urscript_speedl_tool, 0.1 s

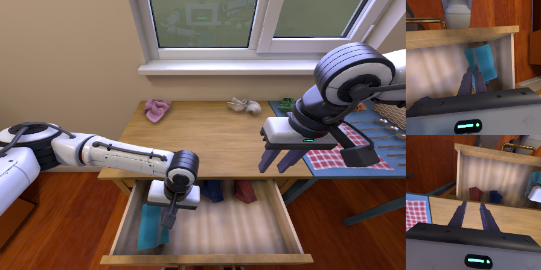R 187 331 207, 0 100 9, -100 0 0, 41. L -118 513 132, -30 94 -14, -95 -30 0, 9. Base. Head 0 45. Camera 1289, 0 71 71, 100 0 0

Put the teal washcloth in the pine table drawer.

speedl(in_tool([0.000, 0.000, 0.000, 0.00, 0.00, 0.00]), a=5) # right
rq_move(174) # right
speedl(in_tool([0.000, 0.000, 0.000, -0.03, 0.00, 0.00]), a=5) # left
rq_move(244) # left
set_base([0.000, 0.000, 0.00])
set_head([0.00, 0.00])
